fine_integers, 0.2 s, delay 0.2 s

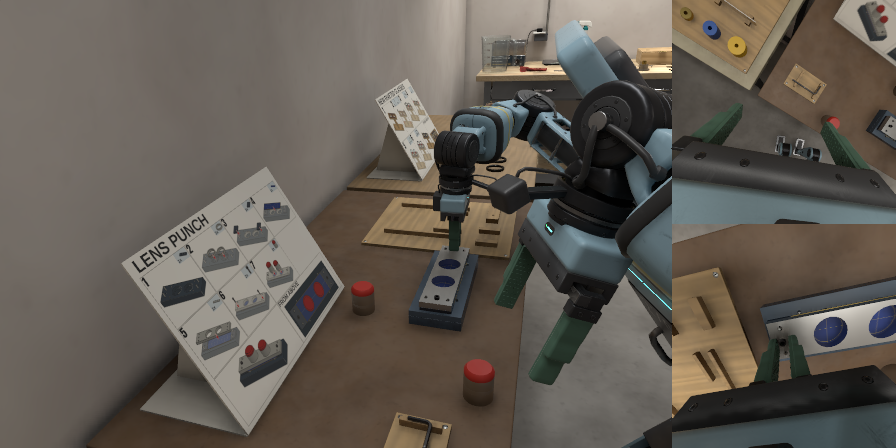R 403 -320 58, 0 0 -100, 32 95 0, 14. L 449 255 246, 34 -1 -94, -1 -100 1, 110. Base. Camera 606 680 556, 5 -91 -40, -100 -2 -7
40315,-31976,5795,-5016,-30969,56,1448,44930,25516,24572,30847,-78,5457,11000,0,0,0

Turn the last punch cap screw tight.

40325,-31998,5580,2684,-31308,-34,48,44948,25549,24538,30847,-77,5455,11000,8,-6,0
